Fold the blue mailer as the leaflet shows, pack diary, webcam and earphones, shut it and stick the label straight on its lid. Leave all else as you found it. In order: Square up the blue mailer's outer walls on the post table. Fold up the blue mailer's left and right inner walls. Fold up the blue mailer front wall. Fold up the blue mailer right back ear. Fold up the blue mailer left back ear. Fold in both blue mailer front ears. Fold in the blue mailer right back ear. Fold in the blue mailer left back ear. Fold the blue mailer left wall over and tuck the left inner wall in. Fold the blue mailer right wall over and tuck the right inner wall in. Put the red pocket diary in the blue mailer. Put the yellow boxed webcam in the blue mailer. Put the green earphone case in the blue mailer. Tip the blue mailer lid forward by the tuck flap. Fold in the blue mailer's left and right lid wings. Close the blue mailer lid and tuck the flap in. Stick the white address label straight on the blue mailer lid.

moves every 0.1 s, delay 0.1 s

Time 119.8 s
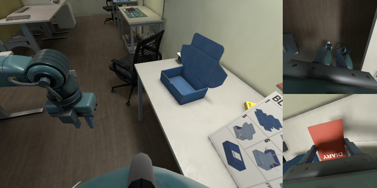C545 R641575337512597522525519405089e629536249 L452590304500600505600500501034e379530281 E500544

R465465530507521502500
R455476528507524505500
R447491523507526508500
R443506518507526511500
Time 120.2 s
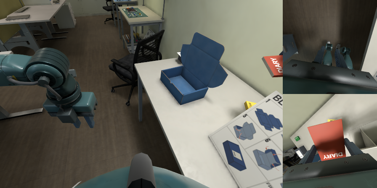C545 R624561349516595528491529405089e625530261 L452589304500600505600499501034e379530281 E500544

R442515513506526512500
R442520510505525513500e493501514
R442522510506525513500
R443523509506525512500
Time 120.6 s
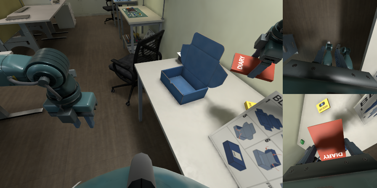C545 R598568355510595531450532419089e622530269 L452589304500600505600500501034e379530280 E500544

R446527508503525512500
R450533506500525512500
R465544500495522509500
R480554494489519508500
